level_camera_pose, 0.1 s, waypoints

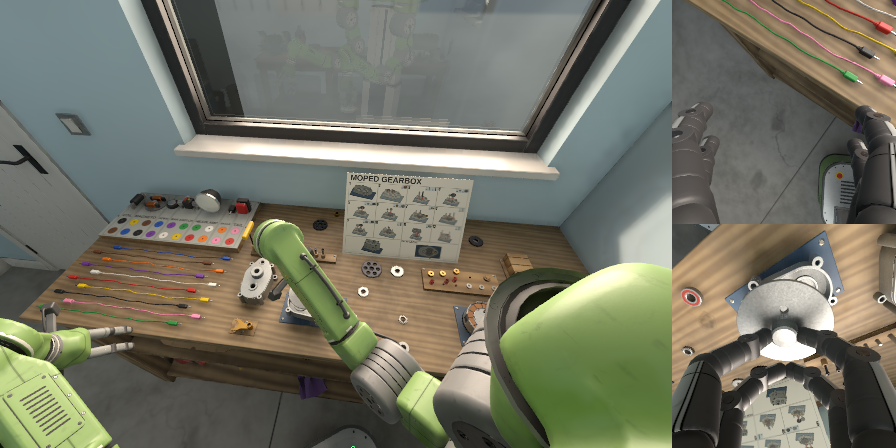R -74 615 370, 15 97 21, -81 -1 59, 20, tips 18 -17 147, 18 19 146, -18 7 143, -18 -4 143. L -558 608 199, -30 90 30, 89 15 43, 126, tips 18 74 147, 18 -74 147, -18 -74 147, -18 74 147. Base. Camera 777, 0 72 70, 100 0 0
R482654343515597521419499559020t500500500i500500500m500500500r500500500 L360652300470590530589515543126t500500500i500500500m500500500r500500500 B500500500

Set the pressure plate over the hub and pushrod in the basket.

R480654343515597520419500559006t500513495i500481493m500490496r500508496 L358653300471591530589515543126 B499490488
